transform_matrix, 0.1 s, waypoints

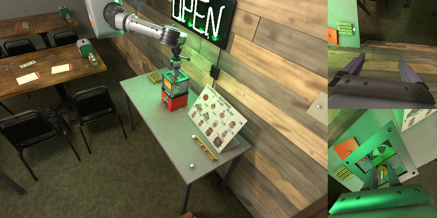R 400 -311 1033, 0 0 -100, -32 -95 0, 29. L 396 506 1294, 0 0 -100, 0 100 0, 94. Base. Camera -184 -1399 1854, 29 66 -70, 91 -41 0
right matrix: 0.947 -0.320 -0.003 0.400 -0.320 -0.947 -0.002 -0.311 -0.002 0.003 -1.000 1.033; gripper: 0.029
left matrix: -1.000 0.000 0.000 0.396 0.000 1.000 0.000 0.506 0.000 0.000 -1.000 1.294; gripper: 0.094
base: 0.000 0.000 0.000

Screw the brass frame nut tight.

right matrix: 0.536 -0.844 -0.004 0.399 -0.844 -0.536 0.000 -0.310 -0.002 0.003 -1.000 1.032; gripper: 0.019
left matrix: -1.000 0.000 0.000 0.395 0.000 1.000 0.000 0.506 0.000 0.000 -1.000 1.293
base: 0.000 0.000 -0.001
